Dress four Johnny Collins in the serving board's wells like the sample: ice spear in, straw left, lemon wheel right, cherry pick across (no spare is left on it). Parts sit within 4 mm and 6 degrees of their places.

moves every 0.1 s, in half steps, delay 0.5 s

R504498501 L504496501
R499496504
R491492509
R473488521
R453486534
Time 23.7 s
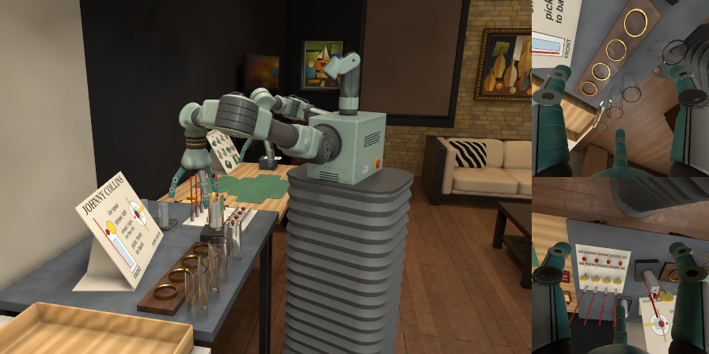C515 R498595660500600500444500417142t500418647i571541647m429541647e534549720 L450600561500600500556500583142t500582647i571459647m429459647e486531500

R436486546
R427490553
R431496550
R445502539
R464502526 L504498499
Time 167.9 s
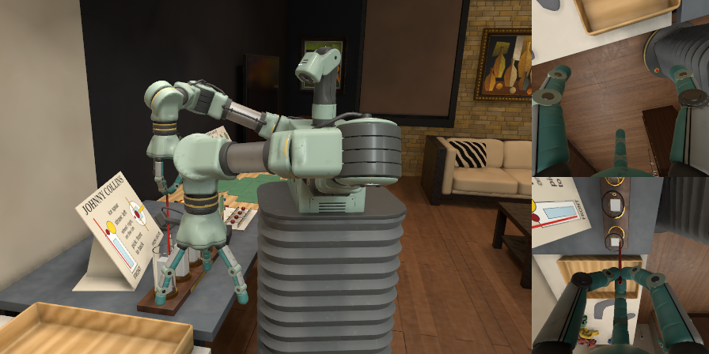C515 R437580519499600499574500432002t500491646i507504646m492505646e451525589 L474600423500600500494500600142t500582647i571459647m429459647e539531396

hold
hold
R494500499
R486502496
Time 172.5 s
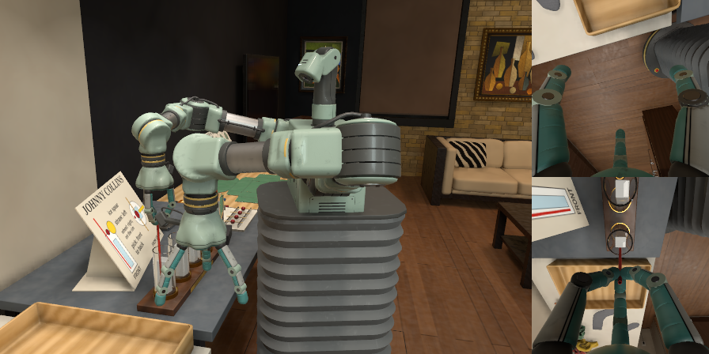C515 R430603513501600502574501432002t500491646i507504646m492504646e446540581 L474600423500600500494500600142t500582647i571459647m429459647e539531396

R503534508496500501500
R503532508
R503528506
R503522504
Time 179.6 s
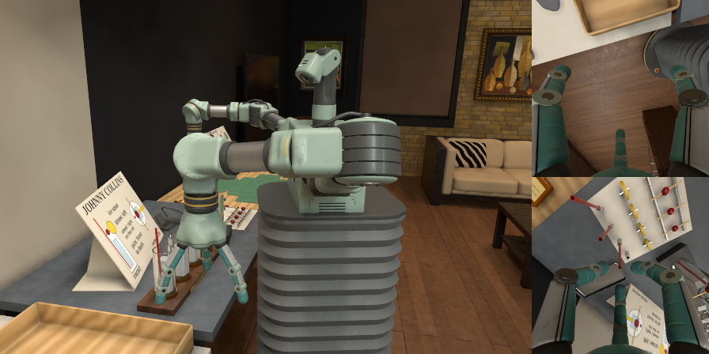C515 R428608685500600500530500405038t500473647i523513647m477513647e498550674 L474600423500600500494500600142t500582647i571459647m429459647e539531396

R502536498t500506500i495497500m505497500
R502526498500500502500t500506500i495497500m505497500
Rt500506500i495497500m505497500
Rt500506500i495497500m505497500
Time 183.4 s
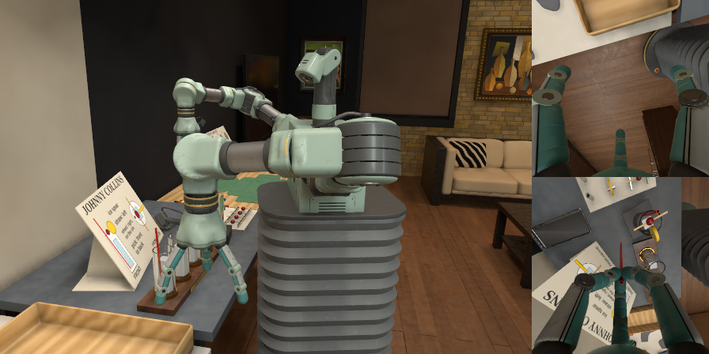C515 R431584622500600501551501414002t500493647i508505646m492505646e485536663 L474600423500600500494500600142t500582647i571459647m429459647e539531396

R513476348498484500500
R515478349498486500500
R513482348498484500500
R515486347498484500500
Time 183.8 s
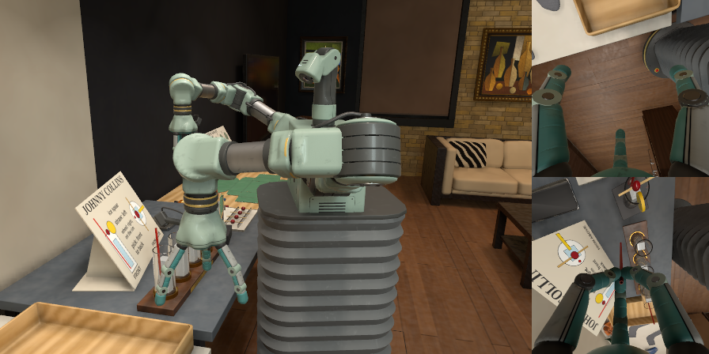C515 R433580599500600501558501419002t500493647i508505646m492505646e474531652 L474600423500600500494500600142t500582647i571459647m429459647e539531396

R513490348498484500500
R513492352498484500500
R513496363500486500500
R512496389500488500500
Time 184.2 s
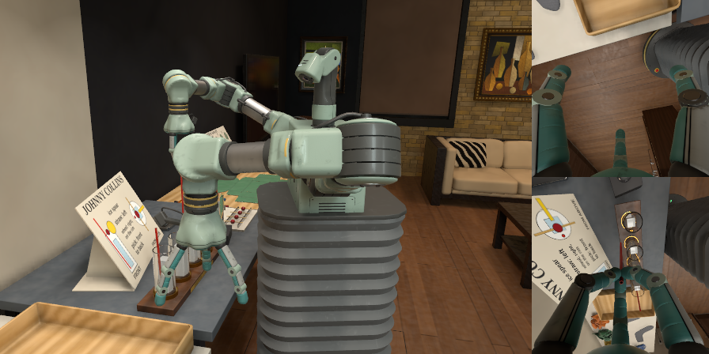C515 R434577576500600501564501423002t500493647i508505646m492505646e464527637 L474600423500600500494500600142t500582647i571459647m429459647e539531396

R511496417
R506496452498494500500
hold
R503498494
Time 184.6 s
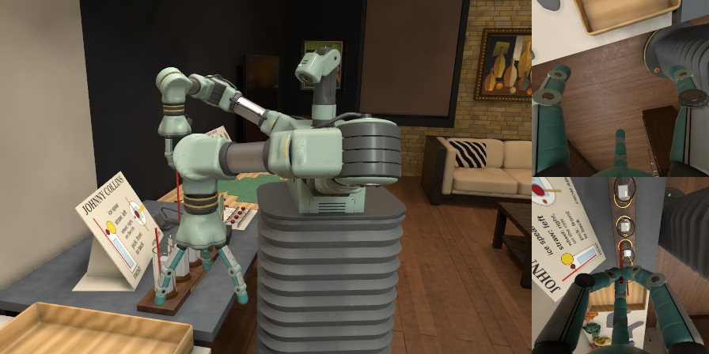C515 R436575553500600501570500429002t500493647i508505646m492505646e456524618 L474600423500600500494500600142t500582647i571459647m429459647e539531396

hold
hold
hold
hold
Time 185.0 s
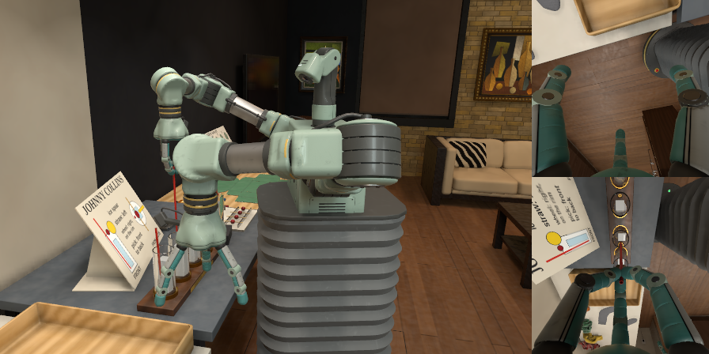C515 R437575540500600501574501432002t500493647i508505646m492505646e453524608 L474600423500600500494500600142t500582647i571459647m429459647e539531396

Ri492497496m508497496
R503498504
R503498506
hold
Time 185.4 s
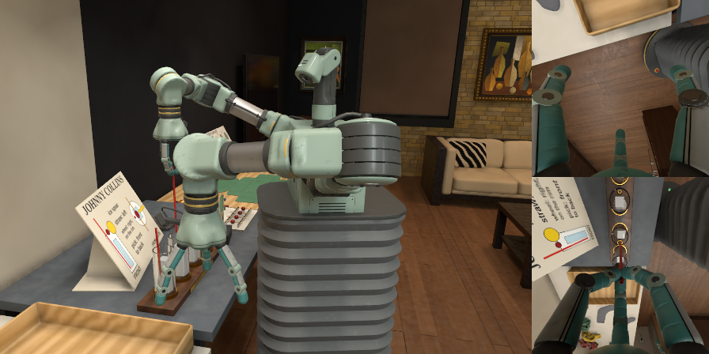C515 R436575540500600500574500433002t500493647i508505646m492505646e453524608 L474600423500600500494500600142t500582647i571459647m429459647e539531396

hold
hold
hold
R509498509
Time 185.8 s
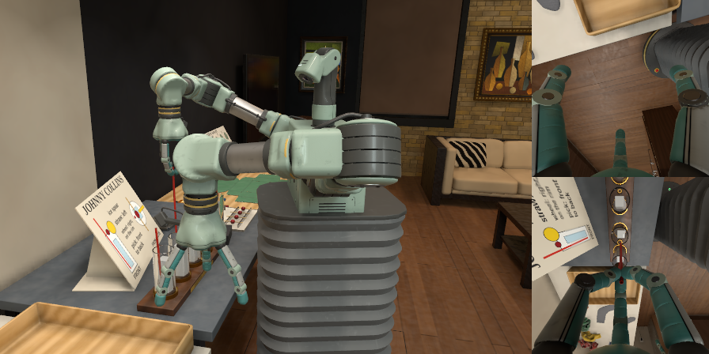C515 R437575539500600500574500433002t500493647i508505647m492505646e453524608 L474600423500600500494500600142t500582647i571459647m429459647e539531396

R514500518
R521508525
R525516529
R523530523
R518538514498500498500
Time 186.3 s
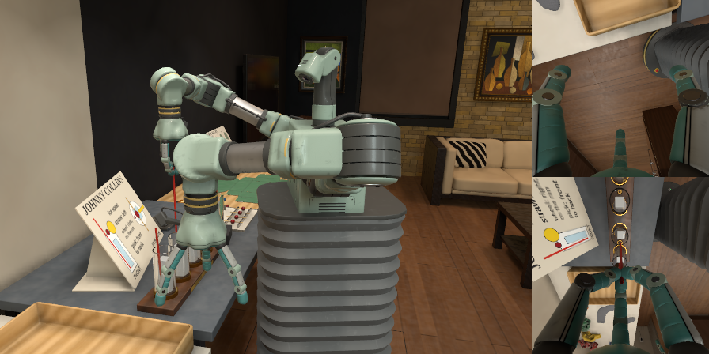C515 R437575540500600500574500433002t500493647i508505647m492505647e453524608 L474600423500600500494500600142t500582647i571459647m429459647e539531396

R515538508499500496500
R514532502499500494500
R514526502499500492500
R514524502
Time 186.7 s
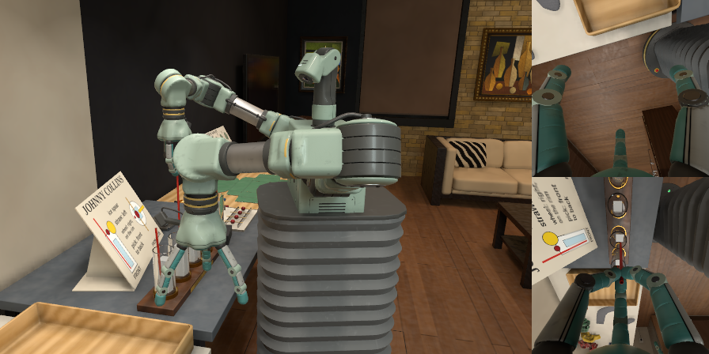C515 R440577543500600500574500433002t500493647i508505647m492505647e454525612 L474600423500600500494500600142t500582647i571459647m429459647e539531396

R510522503
R508522503
R504516502
R502514502
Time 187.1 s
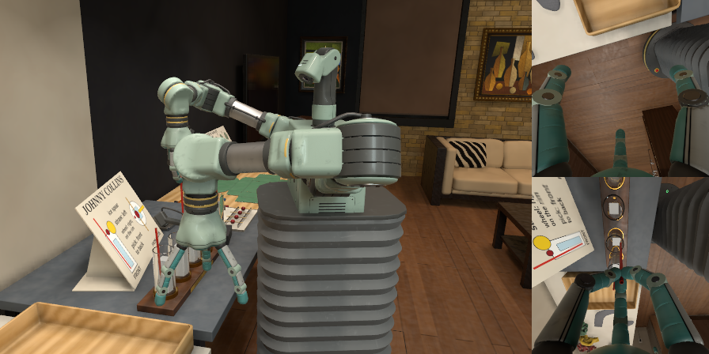C515 R441583544503600500574498433002t500493647i508505647m492505647e452529613 L474600423500600500494500600142t500582647i571459647m429459647e539531396

hold
hold
Rm507496496
R504498502
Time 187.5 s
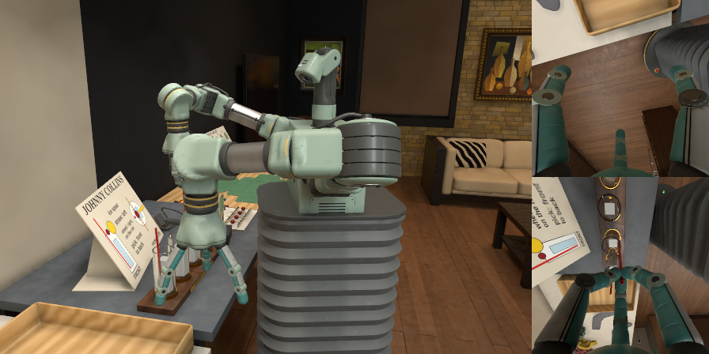C515 R442586544504600500574496433002t500493647i508505647m492505646e451532614 L474600423500600500494500600142t500582647i571459647m429459647e539531396

hold
hold
R504510502
R504526502
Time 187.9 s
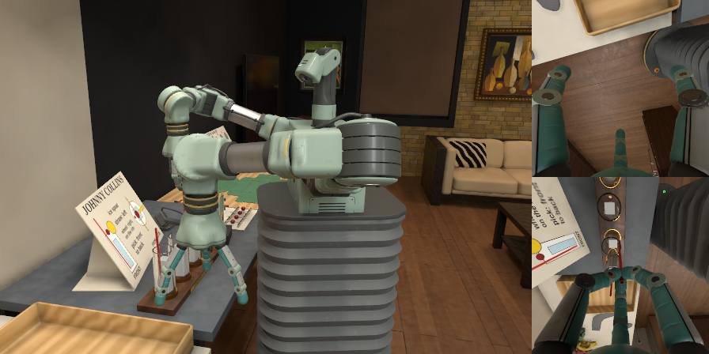C515 R442588544504600500574496433002t500493647i508505647m492505647e451533614 L474600423500600500494500600142t500582647i571459647m429459647e539531396

R504548502500500502500
R506562503
R506560501499502506500
R510548501499500508500
R510534501501500510500
R512522502501500510500
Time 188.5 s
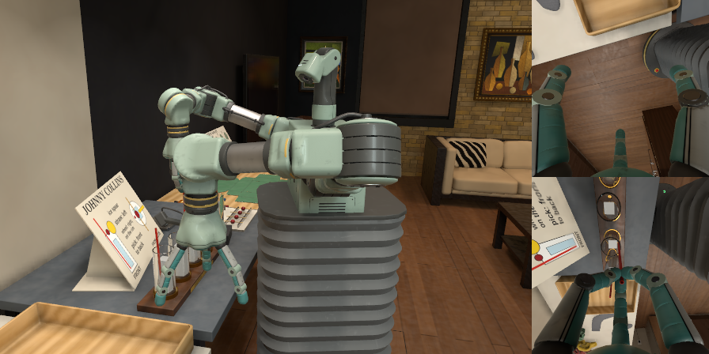C515 R443591544504600500574496433002t500493647i508505647m492505647e450535614 L474600423500600500494500600142t500582647i571459647m429459647e539531396

R512516502501500510500
R512512502501500510500
R510512501501500510500
R510510501501500508500i491498496
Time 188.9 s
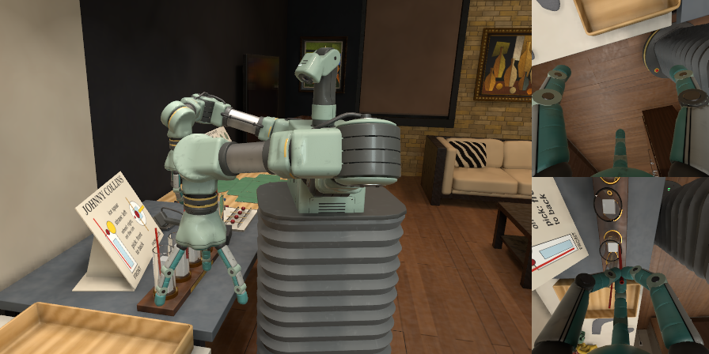C515 R443599544501600499574499433002t500493647i508505647m492505647e449540614 L474600423500600500494500600142t500582647i571459647m429459647e539531396

hold
R504500502
R496494503499500496500
R489488505499500490500
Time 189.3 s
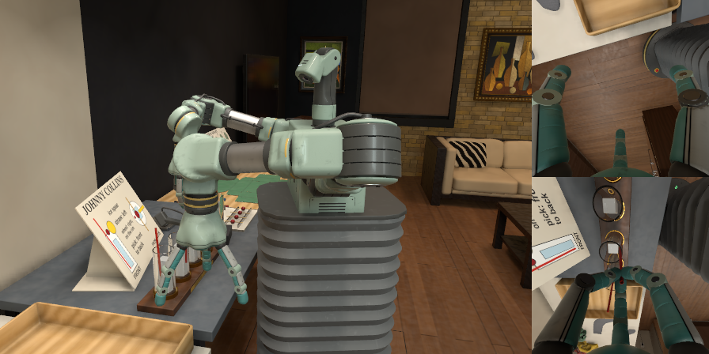C515 R444602543496600500574503433002t500493647i508505647m492505647e449541614 L474600423500600500494500600142t500582647i571459647m429459647e539531396

R487474504498500488500
R489456505500500488500
R494436503
R496420503
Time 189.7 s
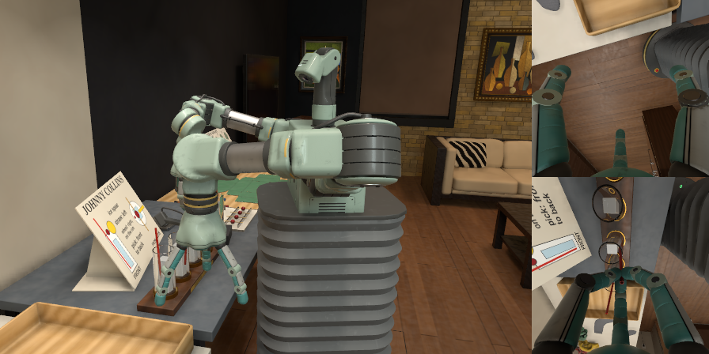C515 R445603543494600500574505433002t500493646i508505647m492505647e449541614 L474600423500600500494500600142t500582647i571459647m429459647e539531396

R500410502
R500408502
R498410502
R494418503
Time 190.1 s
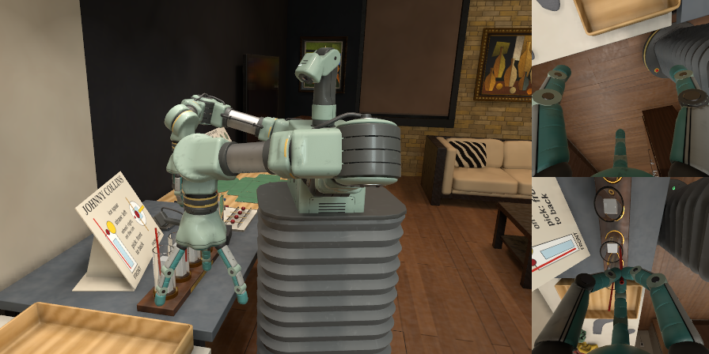C515 R443598544500600500574500433002t500493646i508505647m492505647e449539614 L474600423500600500494500600142t500582647i571459647m429459647e539531396

R494430503
R494446503
R498464504
hold
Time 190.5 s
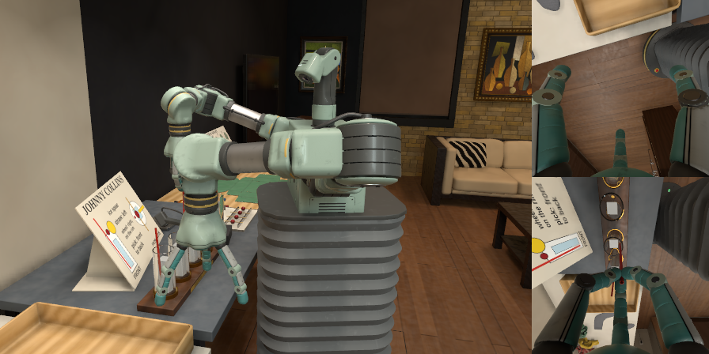C515 R442585544501600500574500433002t500493646i508505647m492505647e452530613 L474600423500600500494500600142t500582647i571459647m429459647e539531396

hold
hold
R502498502
hold
